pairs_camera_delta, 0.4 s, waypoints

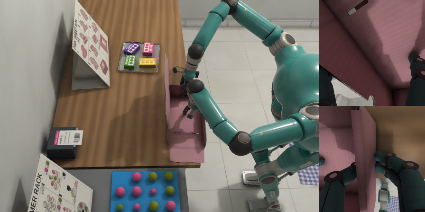R 118 -67 1779, -21 78 59, -1 -60 80, 4, tips 0 -11 143, 12 11 145, -12 11 145. L 183 59 1671, 14 58 81, -83 -37 41, 126, tips 0 76 145, 12 -74 146, -12 -74 147. Base. Camera 2094, 3 -67 -74

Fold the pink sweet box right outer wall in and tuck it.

R: position x=+0 y=+2 z=-2 rotation rx=+12.9 ry=+1.7 rz=+1.2 grip=-4 thumb thumb_x=+0 thumb_y=+16 thumb_z=-8 index index_x=+0 index_y=-13 index_z=-5 middle middle_x=+0 middle_y=-14 middle_z=-5 | L: position x=+1 y=+5 z=+4 rotation rx=-1.2 ry=+1.2 rz=-1.4 grip=-8 thumb thumb_x=+0 thumb_y=-7 thumb_z=+3 index index_x=+0 index_y=+0 index_z=+0 middle middle_x=+0 middle_y=+1 middle_z=+0 | base forward=+0 left=+0 turn_left=+0.0
